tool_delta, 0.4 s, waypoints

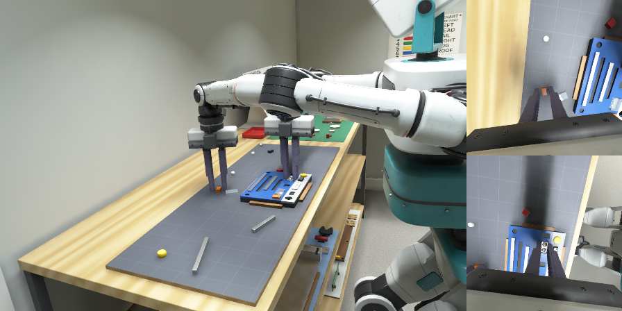R 134 369 935, 0 100 0, 91 0 -42, 15. L -74 381 922, 0 100 0, 99 0 -14, 24. Base. Camera 408, -3 31 95, 100 8 0

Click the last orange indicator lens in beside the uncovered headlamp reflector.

R500500500500500500515 L501500499500500500476 B500500500
